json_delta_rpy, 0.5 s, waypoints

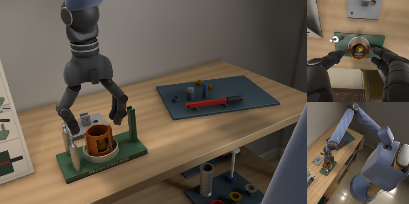R 544 319 115, 3 1 -100, 3 -100 -1, 82, tips 0 -53 177, 15 52 178, -15 52 178. Camera -75 464 481, 79 -40 -46, -47 -88 -4

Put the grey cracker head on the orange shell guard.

{"arm": {"position": {"x": 9.1, "y": -0.5, "z": 46.4}, "rotation": {"roll": 0.1, "pitch": 0.0, "yaw": -11.0}, "grip": 0.28, "thumb": {"thumb_x": 0.0, "thumb_y": 22.0, "thumb_z": 0.1}, "index": {"index_x": 0.0, "index_y": -21.5, "index_z": 0.1}, "middle": {"middle_x": 0.0, "middle_y": -21.7, "middle_z": 0.1}}}
